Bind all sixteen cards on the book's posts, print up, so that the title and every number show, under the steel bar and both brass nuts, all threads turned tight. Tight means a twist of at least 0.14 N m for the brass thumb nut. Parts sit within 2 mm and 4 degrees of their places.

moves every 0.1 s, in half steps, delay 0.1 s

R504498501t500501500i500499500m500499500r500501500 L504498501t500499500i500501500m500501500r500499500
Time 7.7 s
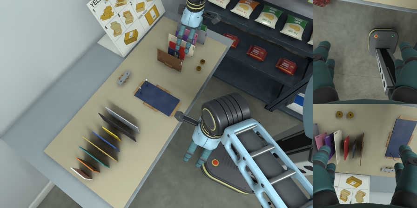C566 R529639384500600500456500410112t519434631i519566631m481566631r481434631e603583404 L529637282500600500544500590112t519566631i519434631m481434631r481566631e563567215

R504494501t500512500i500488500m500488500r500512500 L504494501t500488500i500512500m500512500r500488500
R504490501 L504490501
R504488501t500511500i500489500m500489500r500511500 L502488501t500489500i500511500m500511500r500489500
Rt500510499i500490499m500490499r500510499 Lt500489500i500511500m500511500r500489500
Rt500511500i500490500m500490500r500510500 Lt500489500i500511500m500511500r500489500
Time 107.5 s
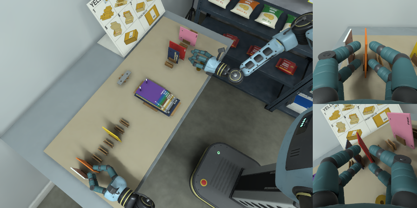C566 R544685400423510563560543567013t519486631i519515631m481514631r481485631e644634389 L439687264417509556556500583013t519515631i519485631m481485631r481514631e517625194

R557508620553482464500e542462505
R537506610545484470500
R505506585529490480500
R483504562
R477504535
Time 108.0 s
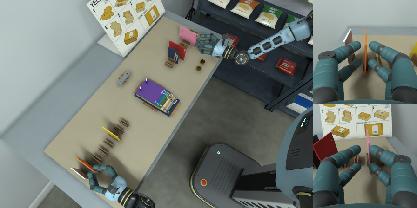C566 R553686423417508555556504583013t519486631i519515631m481514631r481485631e652627390 L439687264417509556556500583013t519515631i519485631m481485631r481514631e517625194

hold
hold
hold
hold
hold
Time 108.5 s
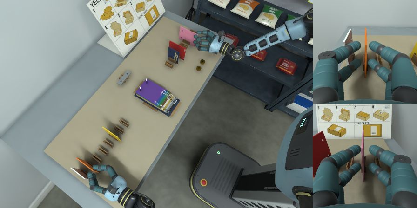C566 R550687427417509555555501583013t519486631i519515631m481514631r481485631e650628390 L439687264417509556556500583013t519515631i519485631m481485631r481514631e517625194

hold
hold
R501498498
R499498496
hold
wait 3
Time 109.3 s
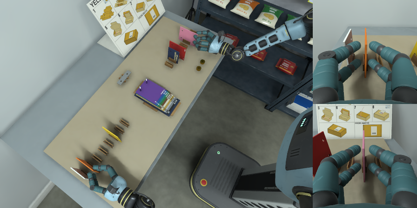C566 R550687427417509555555501583013t519486631i519515631m481514631r481485631e650628390 L439687264417509556556500583013t519515631i519485631m481485631r481514631e517625194

Rt500506500i500494500m500495500r500505500
R501498498
Rt500506500r500505500
Rt500506500i500494500m500495500r500506500
Ri500494500m500495500r500506500
Rt500501499i500499499m500495500r500506500
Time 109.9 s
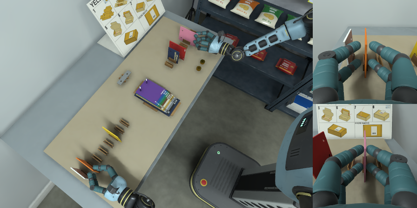C566 R549687427417509555555501583002t519492632i519510632m481510631r481490631e649628390 L439687264417509556556500583013t519515631i519485631m481485631r481514631e517625194

R502492501t500507496i500490495m500492496r500508496
R502484501t500517490i500475485m500477486r500523486
R502460501t500526484i500463474m500466474r500534474
R502434499t500527482i500461470m500463471r500537470
R502402499m500464472r500536471
